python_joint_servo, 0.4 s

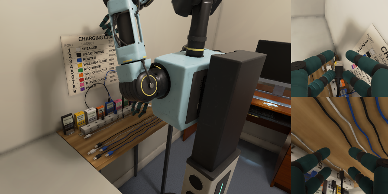R joints 94 32 -115 125 63 -49 -51, 369 6 73, 19 37 -91, -89 45 0, 27, tips 19 -22 131, 19 22 131, -19 22 131, -19 -22 131. L joints 161 4 -123 85 117 -115 -140, 417 146 512, 27 73 -62, 96 -19 20, 17, tips 19 17 132, 19 -16 131, -19 -15 131, -19 13 130. Torso joints 692. Base. Camera -322 557 579, 68 -60 -42, -65 -76 5
right.servo_j([1.639, 0.555, -2.002, 2.175, 1.102, -0.864, -0.888])
right.gripper.move(0.027)
right.move_thumb(0.019, -0.022, 0.131)
right.move_index(0.019, 0.022, 0.131)
right.move_middle(-0.019, 0.022, 0.131)
right.move_ring(-0.019, -0.022, 0.131)
left.servo_j([2.809, 0.070, -2.150, 1.479, 2.043, -2.013, -2.437])
left.gripper.move(0.017)
left.move_thumb(0.019, 0.017, 0.132)
left.move_index(0.019, -0.016, 0.131)
left.move_middle(-0.019, -0.015, 0.131)
left.move_ring(-0.019, 0.013, 0.130)
torso.move(0.692)
base.move(0.000, 0.000, 0.000)

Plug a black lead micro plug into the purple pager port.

right.servo_j([1.612, 0.406, -1.960, 2.027, 1.164, -0.874, -0.908])
left.servo_j([2.809, 0.071, -2.150, 1.479, 2.042, -2.012, -2.438])
left.move_thumb(0.019, 0.016, 0.131)
left.move_index(0.019, -0.017, 0.131)
left.move_middle(-0.023, -0.003, 0.126)
left.move_ring(-0.019, 0.002, 0.126)
